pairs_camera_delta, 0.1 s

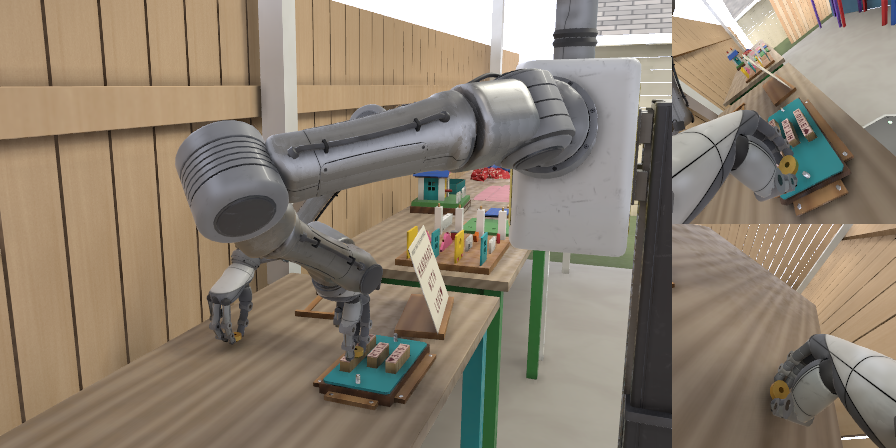R -220 236 1379, 1 98 21, -56 18 -81, 21, tips 15 29 134, 26 67 136, 7 66 135, -11 44 66. L 32 220 1142, 1 98 21, -33 20 -92, 22, tips 15 -30 134, 26 -69 136, 7 -67 135, -11 -47 60. Base. Camera 543, -1 -98 -21

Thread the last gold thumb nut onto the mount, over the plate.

R: position x=+4 y=-44 z=-10 rotation rx=+0.0 ry=-2.9 rz=-0.7 grip=-15 thumb thumb_x=+1 thumb_y=+13 thumb_z=-3 index index_x=-1 index_y=-7 index_z=-2 middle middle_x=+0 middle_y=-6 middle_z=-3 ring ring_x=+0 ring_y=+1 ring_z=-3 | L: position x=+1 y=+0 z=+0 rotation rx=-0.1 ry=+0.0 rz=+0.0 grip=-15 thumb thumb_x=+0 thumb_y=-12 thumb_z=-3 index index_x=-1 index_y=+7 index_z=-2 middle middle_x=+0 middle_y=+4 middle_z=-1 ring ring_x=+0 ring_y=+0 ring_z=+0 | base forward=+0 left=+0 turn_left=+0.0
